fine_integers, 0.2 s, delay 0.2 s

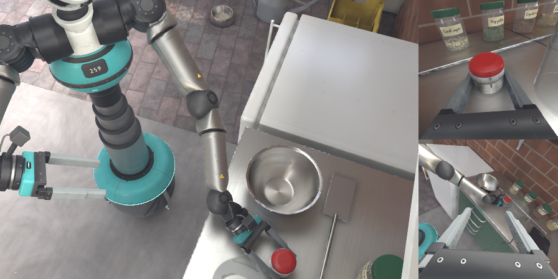R 452 -68 1178, 18 84 -52, 96 -4 27, 76. L 714 268 886, 85 40 -35, 43 -90 -1, 61. Camera 835 19 1869, -47 20 -86, 39 92 0
45172,-6847,117787,-15924,-17715,-11681,7600,71434,26779,88642,-23320,-5103,-16135,6104

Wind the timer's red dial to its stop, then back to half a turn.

47175,-4748,117377,-15330,-19957,-11650,7600,71431,26751,93409,-23307,-5108,-16149,5800
